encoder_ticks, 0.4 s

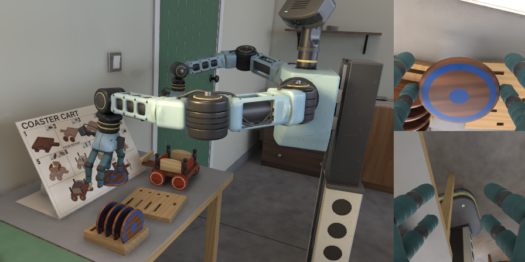R joints 110 35 -120 78 -71 77 -37, 560 -223 159, 1 -1 -100, -30 -95 0, 47, tips 19 -32 131, 19 32 131, -19 31 131, -19 -31 131. L joints 87 54 -89 77 -94 82 -66, 573 349 131, 12 0 -99, 1 -100 0, 87, tips 19 51 131, 19 -51 131, -19 -52 131, -19 52 131. Torso joints 684. Base. Camera 90 1117 533, 26 -92 -28, -96 -28 5
3301,2452,686,2934,1244,2919,1632,47,19,-32,131,19,32,131,-19,31,131,-19,-31,131,3036,2662,1037,2924,974,2980,1298,87,19,51,131,19,-51,131,-19,-52,131,-19,52,131,684,0,0,2048

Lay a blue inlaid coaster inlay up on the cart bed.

3301,2452,686,2935,1244,2919,1632,47,19,-32,131,19,32,131,-19,31,131,-19,-31,131,3071,2586,1014,3071,982,3038,1706,87,19,51,131,19,-52,131,-19,-48,131,-19,48,132,683,0,0,2048
